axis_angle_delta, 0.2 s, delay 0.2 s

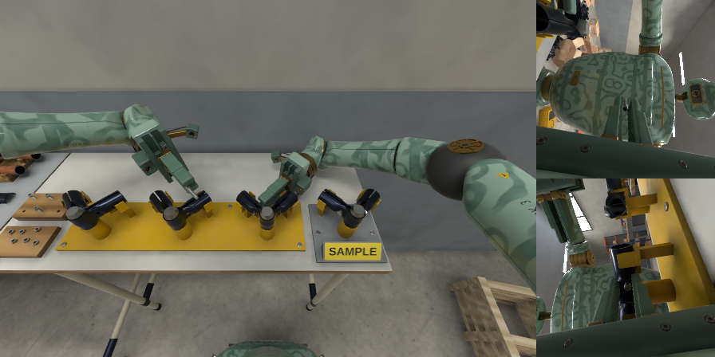R 421 8 76, -73 68 0, 5 5 -100, 19. L 387 135 186, -73 -69 0, -6 6 100, 9. Base. Head 0 50. Camera 172 0 450, 64 0 -77, 0 -100 0

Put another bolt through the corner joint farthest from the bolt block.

right position: 0.2 -0.2 0.0; rotation: 0.37 -0.11 0.92 0.1; gripper: 2.4
left position: 0.0 0.0 0.0; gripper: 0.0
base: 0.0 0.0 0.0
